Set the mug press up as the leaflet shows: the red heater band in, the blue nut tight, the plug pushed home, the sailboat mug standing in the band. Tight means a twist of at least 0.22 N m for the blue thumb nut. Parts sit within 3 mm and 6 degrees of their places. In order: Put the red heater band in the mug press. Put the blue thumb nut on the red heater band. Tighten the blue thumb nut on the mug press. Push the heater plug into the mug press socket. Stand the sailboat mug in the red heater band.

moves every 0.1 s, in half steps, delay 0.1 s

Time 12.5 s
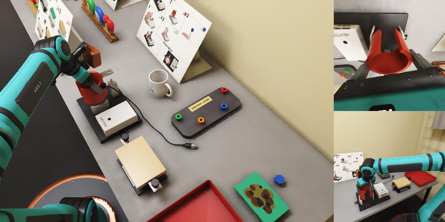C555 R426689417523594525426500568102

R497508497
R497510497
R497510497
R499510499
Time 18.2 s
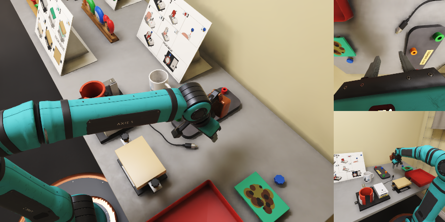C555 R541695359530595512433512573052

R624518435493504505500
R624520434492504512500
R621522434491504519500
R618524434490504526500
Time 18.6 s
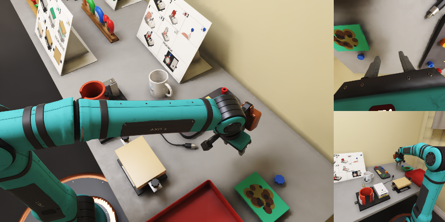C555 R563698348526596508434512574052

R615526436489502530500
R614530438491502532500
R606532441492502527500
R593536446494502522500
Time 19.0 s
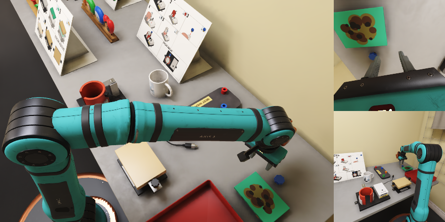C555 R583703337509600503434504575052

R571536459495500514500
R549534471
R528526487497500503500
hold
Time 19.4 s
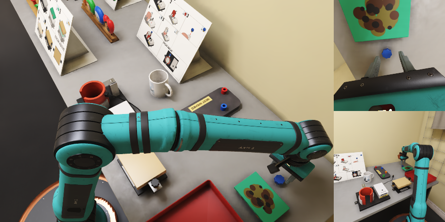C555 R595710330500600501434500575052

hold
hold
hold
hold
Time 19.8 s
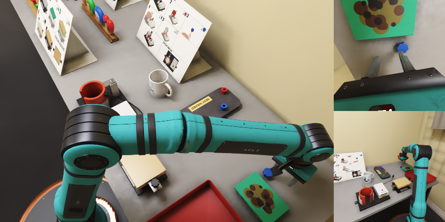C555 R596711330500600500434500575052

hold
R486484509500498500500
R472472520500496500500
R459472531500492500500
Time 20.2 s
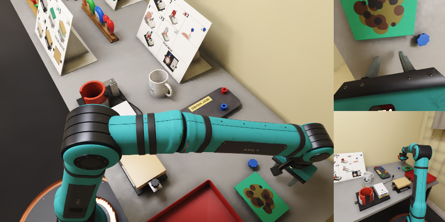C555 R595710330500600500433500575052

R457490534500492500500
R467524524500492500500
R481552515
R492562506501496499500
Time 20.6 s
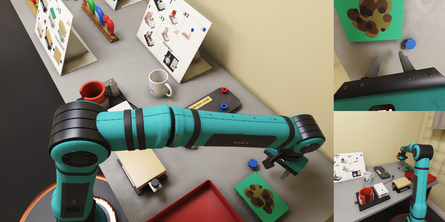C555 R589710335500600500430500571052

R497554503
R497532500
R497512500500500500500
hold
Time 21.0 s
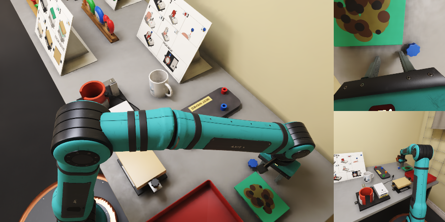C555 R589719336500600500429500571052

hold
hold
R500498500500500500460
R500498500500500500460
R497498500500500500460
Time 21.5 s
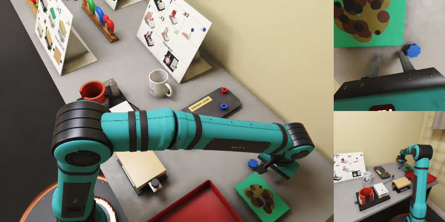C555 R589719336500600500429500571035

R497498500500500500476
hold
hold
hold
hold
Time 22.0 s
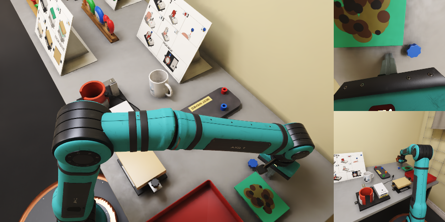C555 R589719336500600500429500571000

R497484500500490500500
R496468501500478500520
R494448503500462500500
R491438508499450499540
R483436514499444498527
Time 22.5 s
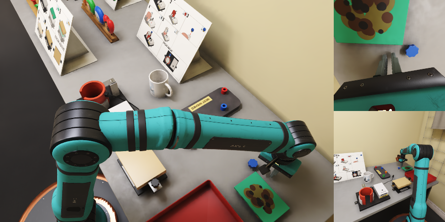C555 R588714336500600500420500560031

R473440521499444498510
R460458527500444500500
R454478534500444500500
R453502536501446502500
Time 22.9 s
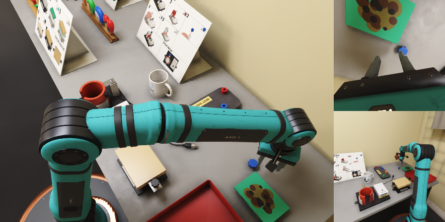C555 R584705339501600500405501530051

R457518532501452502500
R469528522500464502500
R481532512500478500500
R490522506
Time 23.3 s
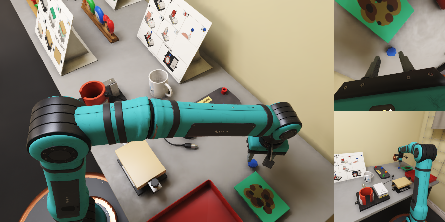C555 R577708344500600500400500503051

R496510502500496500500
R498500500
hold
hold
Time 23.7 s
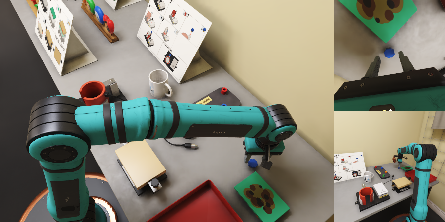C555 R577711345500600500400500500051

R498516500
R498534500502502500500
R498546500
R498542500
